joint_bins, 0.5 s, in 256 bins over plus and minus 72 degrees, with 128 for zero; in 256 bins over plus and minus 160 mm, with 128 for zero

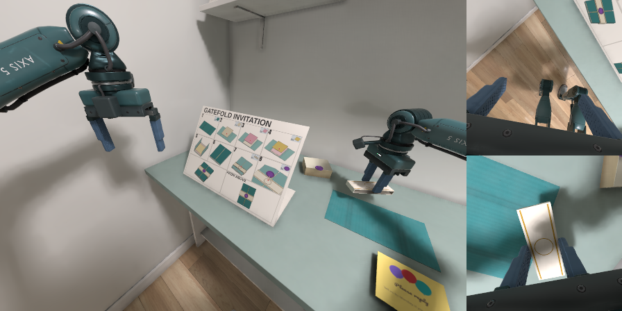R joints 103 61 -100 73 -84 93 -74, 514 -450 77, 1 0 -100, 100 -8 1, 43. L joints 112 44 -79 91 -72 115 -127, 445 230 248, 0 0 -100, 0 -100 0, 110. Torso joints 256. Base. Camera 120 0 408, 87 0 -50, 0 -100 0

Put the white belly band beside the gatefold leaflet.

137 143 128 183 132 131 181 81 128 128 128 128 128 128 128 255 128 128 128 128
